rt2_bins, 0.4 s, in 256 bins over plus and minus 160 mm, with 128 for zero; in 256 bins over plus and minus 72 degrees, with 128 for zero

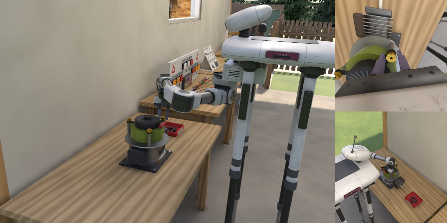R 566 37 230, 1 1 -100, -94 -35 -1, 33. Base. Camera -17 1576 850, 32 -89 -33, -94 -35 3

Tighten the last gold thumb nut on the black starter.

0 128 127 129 128 128 219 178 128 128 128
